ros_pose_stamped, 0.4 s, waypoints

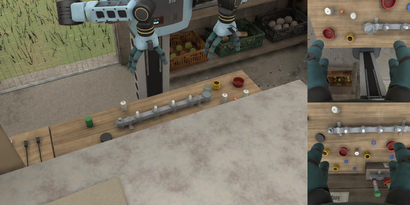R 433 -196 1099, 0 0 -100, 0 100 0, 112, tips 19 -66 131, 19 66 131, -19 66 131, -19 -66 131. L 439 125 1079, 0 0 -100, 0 -100 0, 112, tips 19 66 131, 19 -66 131, -19 -66 131, -19 66 131. Base. Camera 1294 -472 1783, -67 23 -70, 35 94 -3
right_pose: {position: {x: 0.4326, y: -0.1963, z: 1.0995}, orientation: {x: 0.000, y: -1.000, z: 0.000, w: 0.001}}
right_gripper: {position: 0.1117}
right_thumb: {thumb_x: 0.0186, thumb_y: -0.0658, thumb_z: 0.1312}
right_index: {index_x: 0.0186, index_y: 0.0657, index_z: 0.1312}
right_middle: {middle_x: -0.0186, middle_y: 0.0657, middle_z: 0.1312}
right_ring: {ring_x: -0.0186, ring_y: -0.0657, ring_z: 0.1312}
left_pose: {position: {x: 0.4393, y: 0.1247, z: 1.0787}, orientation: {x: 1.000, y: 0.000, z: -0.001, w: 0.000}}
left_gripper: {position: 0.1117}
left_thumb: {thumb_x: 0.0186, thumb_y: 0.0661, thumb_z: 0.1310}
left_index: {index_x: 0.0186, index_y: -0.0660, index_z: 0.1311}
left_middle: {middle_x: -0.0186, middle_y: -0.0661, middle_z: 0.1311}
left_ring: {ring_x: -0.0186, ring_y: 0.0661, ring_z: 0.1310}
base: {forward: 0.0000, left: 0.0000, turn_left: 0.000}

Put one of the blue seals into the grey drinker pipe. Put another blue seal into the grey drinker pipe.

right_pose: {position: {x: 0.4322, y: -0.1969, z: 1.0992}, orientation: {x: 0.000, y: -1.000, z: 0.000, w: 0.000}}
left_pose: {position: {x: 0.4393, y: 0.1242, z: 1.0788}, orientation: {x: 1.000, y: 0.000, z: -0.001, w: 0.000}}
base: {forward: 0.0901, left: -0.0432, turn_left: 0.008}
